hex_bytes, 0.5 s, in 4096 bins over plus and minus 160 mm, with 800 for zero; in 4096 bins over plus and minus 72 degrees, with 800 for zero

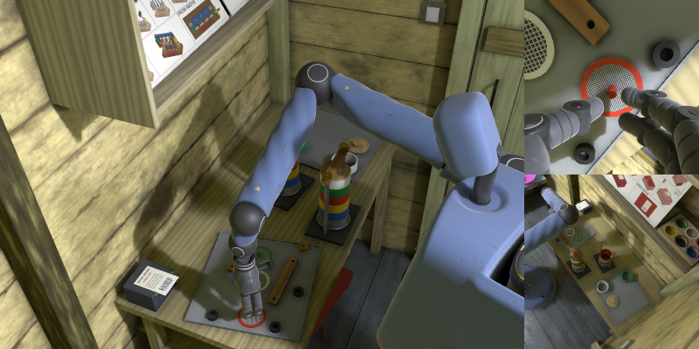R -110 1366 1018, -1 100 -1, 30 0 -95, 17, tips 0 -20 176, 15 19 178, -15 19 178. Base. Camera 1432, -3 65 76, 100 5 0

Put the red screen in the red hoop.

8017DF8CF800800800E49800800800800800800800800800800800800
